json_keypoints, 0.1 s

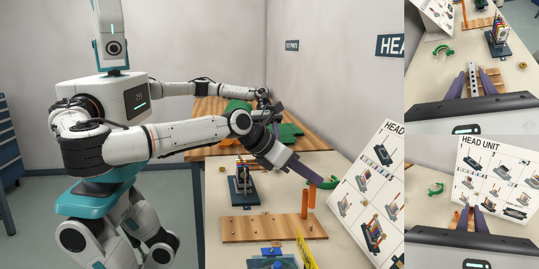R 684 -228 160, 72 29 -63, 38 -93 0, 14. L 602 210 83, 13 -72 -68, -98 -18 0, 44. Base. Camera 544 -896 489, -19 93 -30, 98 18 -6
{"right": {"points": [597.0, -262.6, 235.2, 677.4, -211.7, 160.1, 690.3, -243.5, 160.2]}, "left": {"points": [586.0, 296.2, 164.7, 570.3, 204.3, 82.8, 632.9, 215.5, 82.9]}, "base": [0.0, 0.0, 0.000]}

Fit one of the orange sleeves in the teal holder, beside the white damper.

{"right": {"points": [585.0, -246.0, 267.1, 668.1, -201.6, 192.1, 675.6, -220.1, 192.1]}, "left": {"points": [585.7, 296.2, 164.0, 570.4, 204.2, 82.1, 632.9, 215.6, 82.3]}}
